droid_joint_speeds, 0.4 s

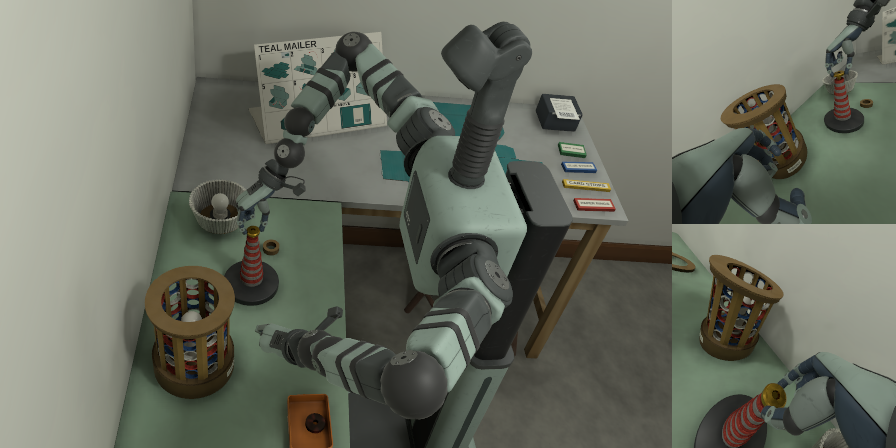R joints 117 68 42 127 27 18 -51, 436 -206 200, -6 27 -96, 98 22 0, 16, tips 12 20 104, 12 59 105, 6 38 53, -8 37 47. L joints 124 53 24 132 4 10 -51, 384 121 210, -21 -40 -89, -89 46 0, 31, tips 13 -10 91, 13 -70 91, 5 -36 62, -8 -34 55. Torso joints 825. Base. Camera 495 928 1368, -16 -69 -70, -99 11 11

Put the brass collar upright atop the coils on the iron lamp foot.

[-0.04, -0.01, -0.01, -0.02, -0.05, 0.02, -0.03, 0.98, 0.000, 0.000, 0.000, 0.000, 0.000, 0.000, 0.000, 0.000, 0.000, 0.000, 0.000, 0.000, 0.00, 0.00, 0.00, 0.00, 0.00, 0.00, 0.00, 0.62, 0.000, 0.000, 0.000, 0.000, 0.000, 0.000, 0.000, 0.000, 0.000, 0.000, 0.000, 0.000, 0.000, 0.000, 0.000, 0.000]
